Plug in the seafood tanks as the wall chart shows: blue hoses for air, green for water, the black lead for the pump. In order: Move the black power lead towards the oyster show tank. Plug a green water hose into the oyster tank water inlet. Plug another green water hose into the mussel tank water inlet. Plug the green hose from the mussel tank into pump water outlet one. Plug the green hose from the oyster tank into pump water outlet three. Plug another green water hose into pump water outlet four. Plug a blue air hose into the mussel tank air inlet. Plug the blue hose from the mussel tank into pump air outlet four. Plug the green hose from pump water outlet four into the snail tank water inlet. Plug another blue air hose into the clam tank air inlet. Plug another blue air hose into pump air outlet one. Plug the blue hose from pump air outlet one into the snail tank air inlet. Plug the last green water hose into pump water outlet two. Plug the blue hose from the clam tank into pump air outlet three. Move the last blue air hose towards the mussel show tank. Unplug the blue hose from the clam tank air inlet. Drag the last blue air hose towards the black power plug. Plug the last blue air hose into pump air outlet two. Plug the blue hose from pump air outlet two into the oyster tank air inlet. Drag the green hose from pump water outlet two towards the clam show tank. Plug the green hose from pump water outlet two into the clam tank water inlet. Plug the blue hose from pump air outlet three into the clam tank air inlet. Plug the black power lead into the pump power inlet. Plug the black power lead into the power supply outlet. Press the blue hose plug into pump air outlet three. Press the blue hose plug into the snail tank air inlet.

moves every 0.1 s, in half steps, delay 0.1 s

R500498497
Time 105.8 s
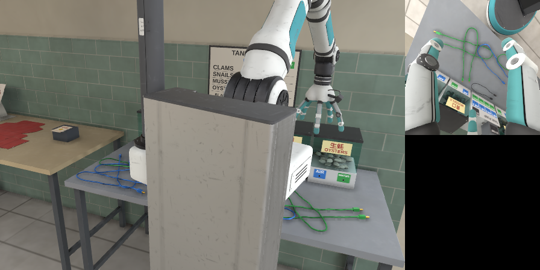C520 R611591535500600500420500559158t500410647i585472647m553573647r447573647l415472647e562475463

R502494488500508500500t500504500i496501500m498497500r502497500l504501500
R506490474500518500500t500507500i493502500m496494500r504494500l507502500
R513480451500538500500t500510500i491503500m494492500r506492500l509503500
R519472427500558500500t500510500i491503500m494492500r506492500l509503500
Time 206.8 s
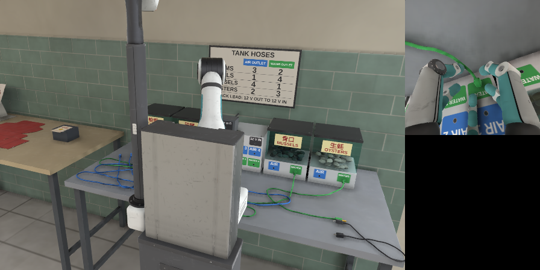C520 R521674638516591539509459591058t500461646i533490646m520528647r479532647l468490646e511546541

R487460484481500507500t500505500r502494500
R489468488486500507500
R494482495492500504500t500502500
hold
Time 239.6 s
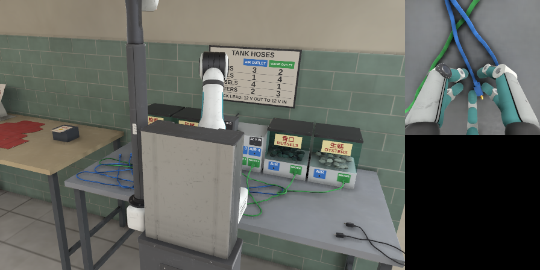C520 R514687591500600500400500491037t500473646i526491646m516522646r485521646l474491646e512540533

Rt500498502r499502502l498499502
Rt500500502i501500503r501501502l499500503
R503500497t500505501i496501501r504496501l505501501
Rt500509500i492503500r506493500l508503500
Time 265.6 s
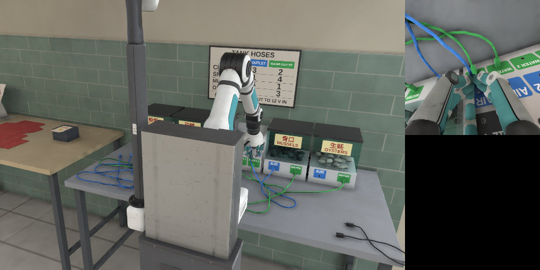C520 R570662621511595530505469595010t500489645i512497645m512507645r488507645l496499640e530540529

Rt500512493i481505488m484487488r515487488l509503494
Rt500513492i480506487m484487487r516487487l510503493
R503494500503500500500
R503494500511500496500m484486487
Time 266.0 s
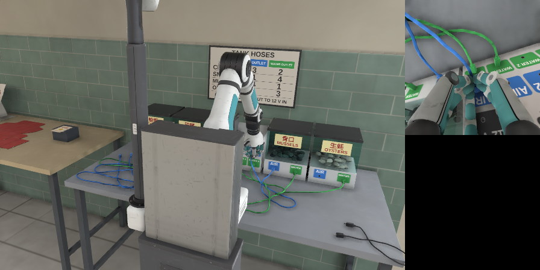C520 R570662622512594531504468595010t500489645i512497645m512507645r488507645l496499640e530540529

R502492501518502494500
R503490505518502494500
R505492509512500495500
R507494516
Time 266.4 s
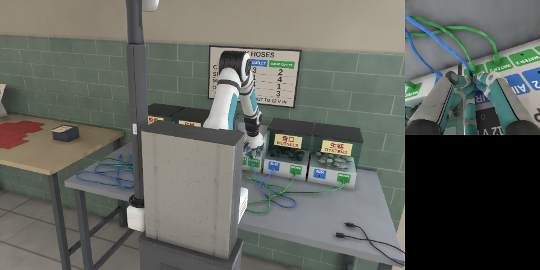C520 R570661622515591539503460592010t500489645i512496646m512507645r489507645l497499640e529538527

R509494523
R512494526m483488487
R512494529
Ri480508486
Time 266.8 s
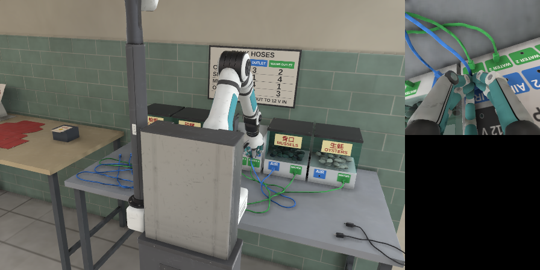C520 R570661623515591540503460591010t500487646i512494646m513504645r489506644l497497640e529539527

hold
hold
R505494507m487488488r514487488
R501496498t500508494i488506490m491494492r509494492l502503497
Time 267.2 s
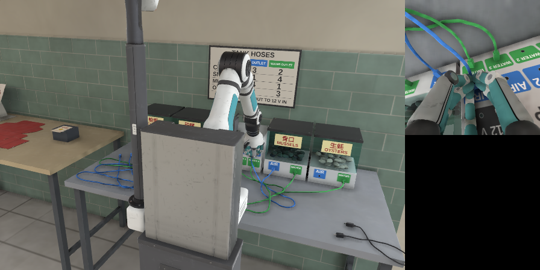C520 R571661624515590540503459591010t500487646i512494646m513504644r488506644l497497640e530540528

R500496494t500493499i505501497m502508499r499507499l486497504
R498496493t500481501i518496500m510518502r491518502l473493506
R496492486t500479502i520495501m510519503r490519503l471492507
R494490482t500480502m506517503r490520503
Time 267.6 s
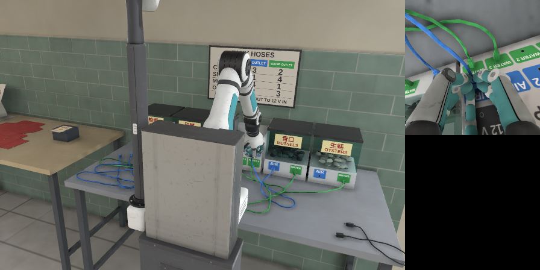C520 R571661623516590541503458591020t500481644i518494644m514511644r487510643l488495642e529539527

R494484482496500502500t500487501i507498502r494516502
R494480482491500505500t500494500i502500501m499504500r496513501l497499501
R491468482486500507500t500500501r498509501
R490460481481500507500t500505500r499504500
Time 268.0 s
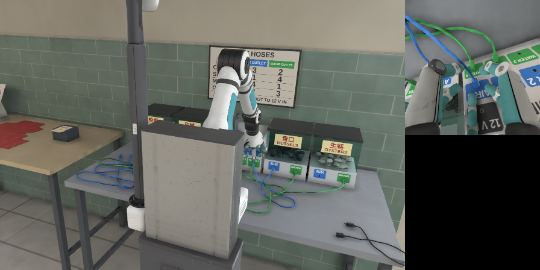C520 R569658620515591539503461592058t500460647i533489647m520528646r478530647l468490646e528536524

R489460483482500506500t500505500r502496500
R491468489488500505500r502494500
R494482495492500504500r502494500
Rt500501500
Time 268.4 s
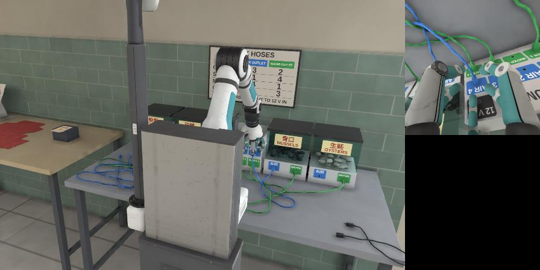C520 R567651617511595528505471596055t500465647i533490647m520527646r479531647l468490647e526535521

R501500498500500500500
hold
hold
hold
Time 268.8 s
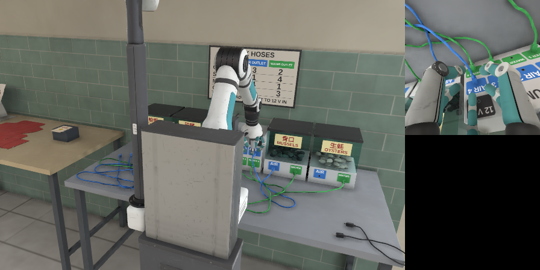C520 R566650616510596526505473596052t500466647i533490647m520527646r480528647l468490647e526535521

hold
R486502488498492499500
R468508476495482496500
R444514458492468494500
R423520446489456491500
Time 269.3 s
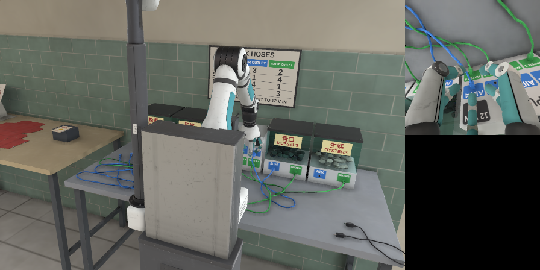C520 R562652613510596525495475597052t500466647i533490647m520527646r480528647l468490647e525534520

R411524435488448490500
R405526433486444491500
R403528432487442494500
R404528430487442494500
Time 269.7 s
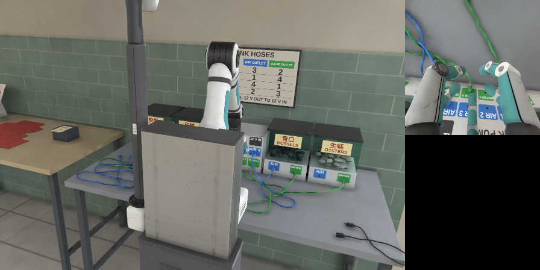C520 R541658600508598519456486589052t500466647i533490647m520527646r480528647l468490647e518530513

R404528430487442494500
R402528431487442497500
R403526432486442498500
R403526432487442500500
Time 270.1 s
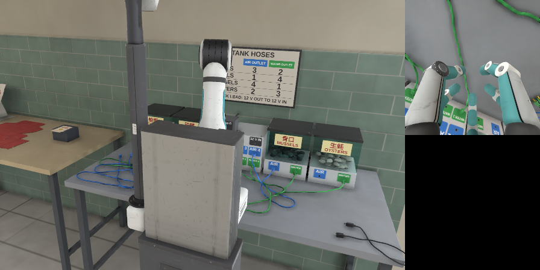C520 R522663587506599514425495566052t500466647i533490647m520527646r480528647l468490647e512528507

R403528432487442500500
R404528430489442501500
R405526433490444502500
R408524436490446502500
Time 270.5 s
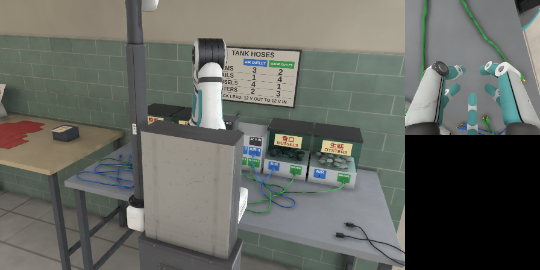C520 R498671570503600506403501522052t500466647i533490647m520527646r480528647l468490647e507528505

R415524439492448504500
R424520447495454503500
R444514461496468502500
R464508475497480503500
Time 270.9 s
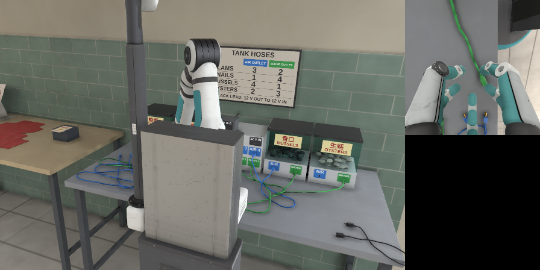C520 R480675558501600501401502486052t500466647i533490647m520527646r480528647l468490647e502528505

R483504489497490503500
hold
hold
hold
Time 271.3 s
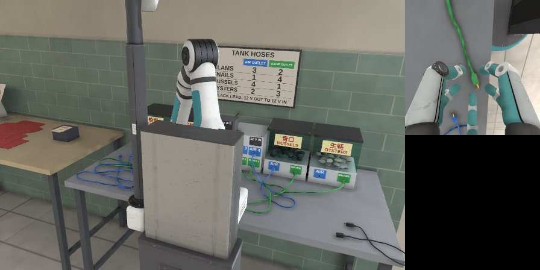C520 R477676556500600500402500479052t500466647i533490647m520527646r480528647l468490647e500528505

hold
hold
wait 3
R502512504t500504500i496501500m499498501r502497500l504501500
R500528506502502501500t500506500i494501500m498497501r503496500l505502500
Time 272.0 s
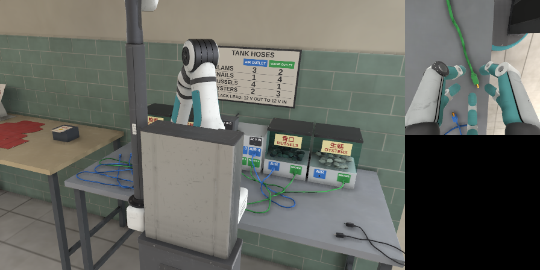C520 R477676556500600500402500479052t500466647i533490647m520527646r480528647l468490647e500528505

R499540507i495501500m498496500r503496500l505502500
R500542506t500503499i496501499m498497499r502497499l504501499
R502534501t500508497i489504496m493491496r507491496l511503496
R501520498t500501500i499500500m499499500r501499500l501500500
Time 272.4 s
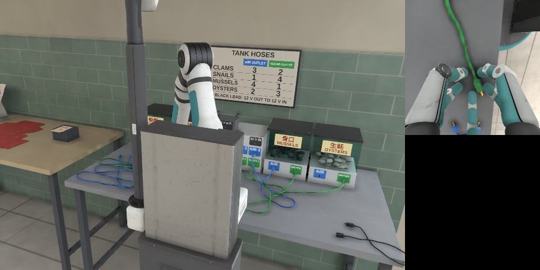C520 R476685557500600500402500480041t500472646i527491646m517524646r483523646l474491646e496532514

Rt500498501
R501500498r498504502l495499502
Rt500497501i503499501r499502501
Rt500500501i500500501m500500501r501499501l501500501
Rt500504500i496502500m497497500r503496500l505501500
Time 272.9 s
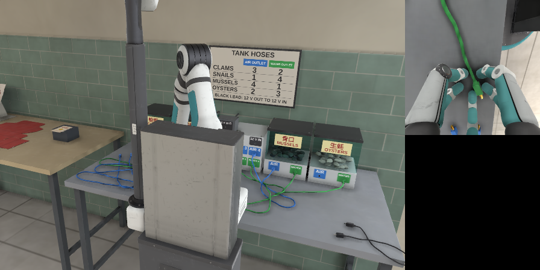C520 R476687558500600501402500480038t500473646i525492646m516522646r484522646l474492646e495533516

Rt500508500i493503500m495494500r505493500l508503500
Rt500511500i490504500m494491500r506491500l510504500
Rt500511500i490503500m500501500r507491500l510504500
Rt500506497i492502496m493493496r507492495l509503496
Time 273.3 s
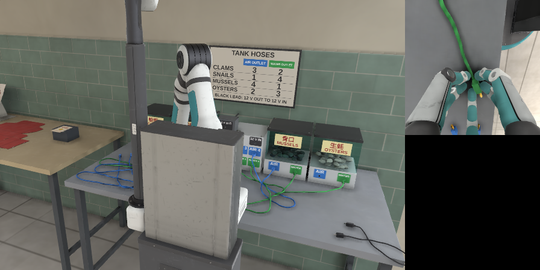C520 R476687558499600501402500480024t500482647i518494647m514517647r487516648l482495647e495533516

Rt500512493i483505490m486484490r513484489l517505490
Rt500517490i476507484m481477485r517480484l521507485
Rt500515492i478506487m483479486r516484487l517506489
hold
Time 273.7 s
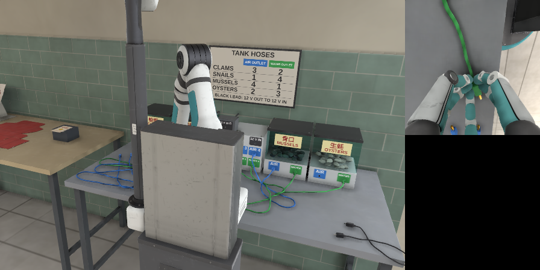C520 R476687557500600500402500480012t500488645i513498644m512511645r488507644l494497642e495533517

hold
Rt500510494i483503490m486486489r515490490l511505493
Rt500509495i485502492m487488491r513492492l509504494
Rt500510494i483503490m486486489r515490490l511505493
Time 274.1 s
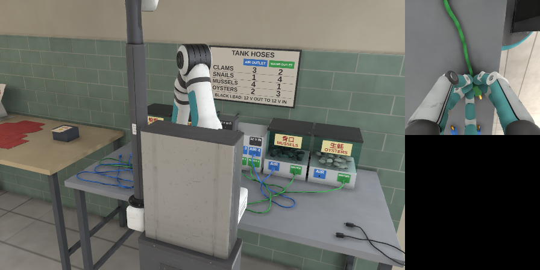C520 R476687557500600500402500480012t500488645i513498645m512511646r488507645l494496643e495533517

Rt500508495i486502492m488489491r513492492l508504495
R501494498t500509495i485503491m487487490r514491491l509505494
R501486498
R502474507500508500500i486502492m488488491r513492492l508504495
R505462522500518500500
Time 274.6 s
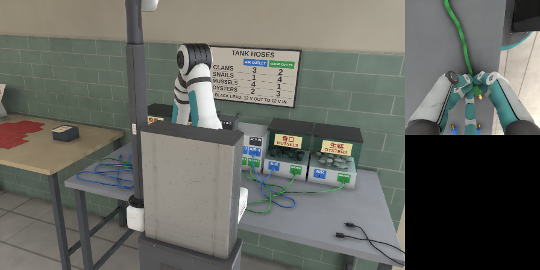C520 R477686557500600500402500480012t500488645i513498645m512511646r488507645l494496643e496532515

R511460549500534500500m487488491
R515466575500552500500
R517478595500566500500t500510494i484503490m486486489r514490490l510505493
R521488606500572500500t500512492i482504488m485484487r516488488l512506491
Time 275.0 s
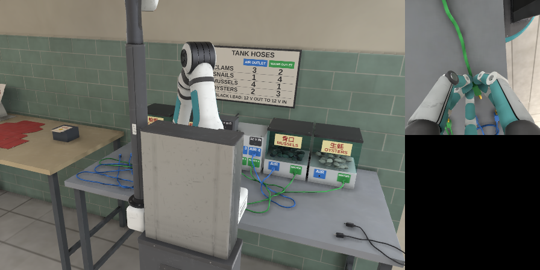C520 R479678568500600500400500505013t500488645i513498645m512512646r488507645l494496643e499531514

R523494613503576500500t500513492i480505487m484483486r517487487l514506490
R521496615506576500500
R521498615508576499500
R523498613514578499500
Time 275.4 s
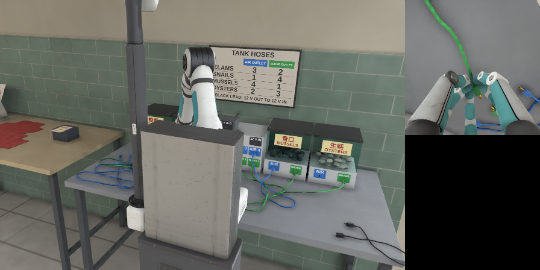C520 R483677592500600502419499558012t500489645i512498645m512511646r488507645l494497643e499537526

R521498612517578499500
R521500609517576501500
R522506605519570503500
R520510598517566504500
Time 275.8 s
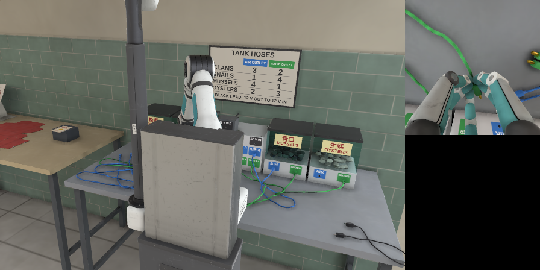C520 R488677618504599510464492593011t500489645i512498645m512511646r488507645l494497643e500544538

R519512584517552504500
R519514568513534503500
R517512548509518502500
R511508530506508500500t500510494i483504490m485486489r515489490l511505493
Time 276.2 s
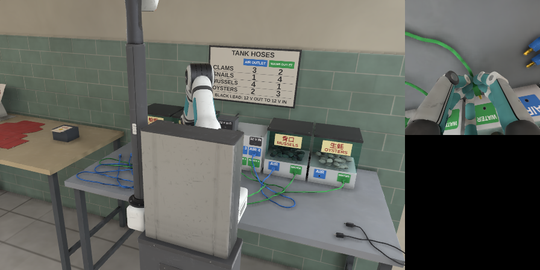C520 R493680637507598518503481598011t500489645i512498645m512511646r488507645l494497643e500553548

R507502514t500508495i486503492m487489491r513492492l508504495
R503500503
hold
R500498497
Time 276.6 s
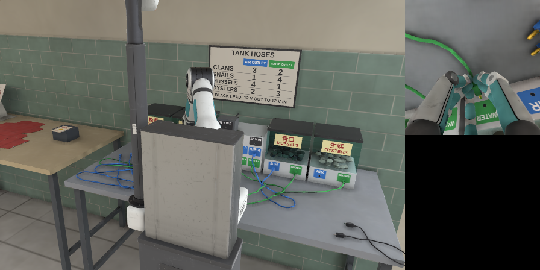C520 R494682642508598520507479598012t500488645i513498645m512511647r488507645l494497643e501556550

hold
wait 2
R501496496
hold
hold
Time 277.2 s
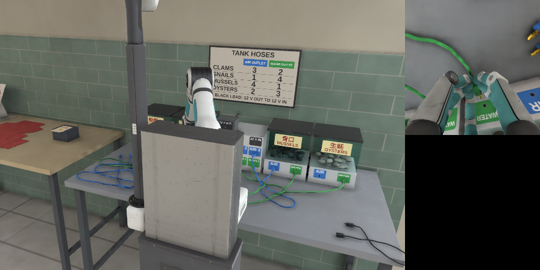C520 R494681641508598521506479598012t500488645i513498645m512511647r488507645l494497643e501556550

R502498501
R506494518504504501500
R510490532506506500500
R511492530
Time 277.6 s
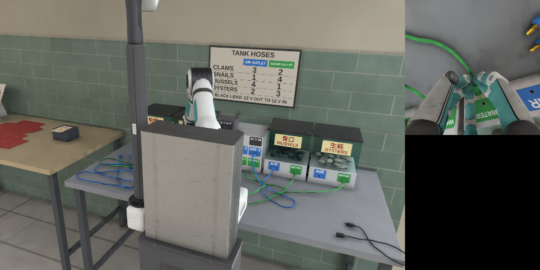C520 R495681644508597522508477597012t500488645i513498645m512511647r488507645l494497643e501556551

R509498521
R507502514502500501500
R504498511
R503492505503500500500
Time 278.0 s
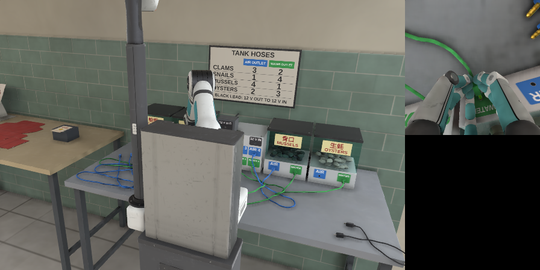C520 R496681649509597523509477597012t500488645i513498645m512511647r488507645l494497643e501559553

R502486501507500498500
R502482501511500496500t500510494i483504490m486486489r515490490l510505493
R502480501515500494500t500512493i481504488m484485487r516488488l512506491
R502482504515500494500t500513492i479505486m483483485r517486486l514506489
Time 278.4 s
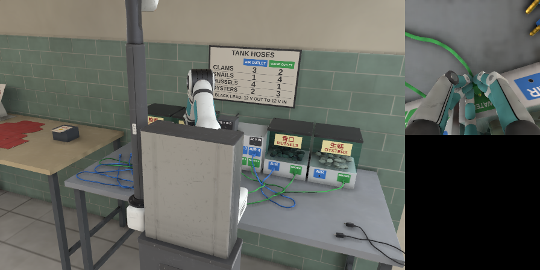C520 R497679649510596527508472596012t500488645i513497645m513510647r488507645l494496643e501558552

R503486505514500496500
R503492505510500498500r517487487l513506490
hold
hold
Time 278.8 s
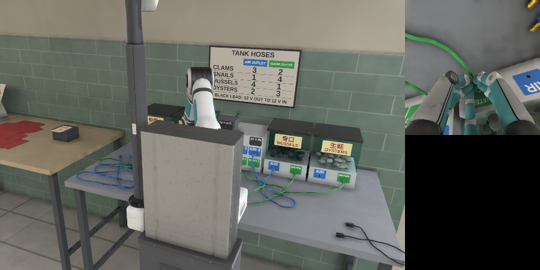C520 R497678650513593534508465593011t500488645i512497645m513510646r488506645l495497642e501556550

Ri480505487
hold
hold
R501492498510500498500
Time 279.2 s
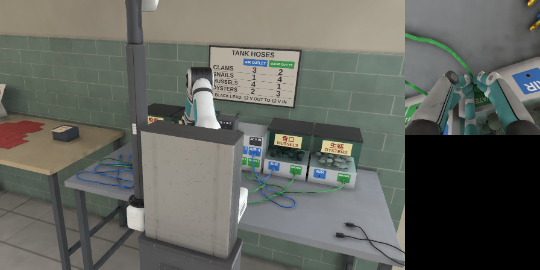C520 R497678650513593534508465593011t500488645i512498645m513510646r488506645l495497642e501556550

R501488498518500494500
R500488503518500494500
R502490507512500495500
R505494512507500498500t500510494i482504488m485486487r515489488l509505493
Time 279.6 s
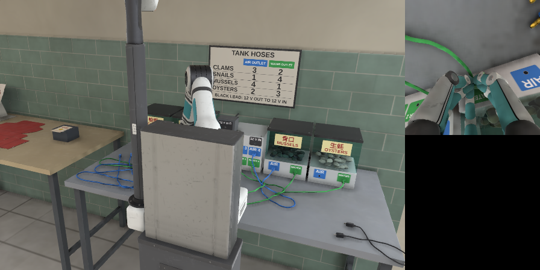C520 R497677651516589542506456590010t500489644i512498645m511510646r489506645l496497641e500554548

R509494521t500508495i485503491m487489490r513492491l506504496
R510494522t500509495i484504490m487488490r514491491l507505495
R509494523t500511494i483505489m486488489r515491490l508506494
R507494519t500511494r514492490l507506494
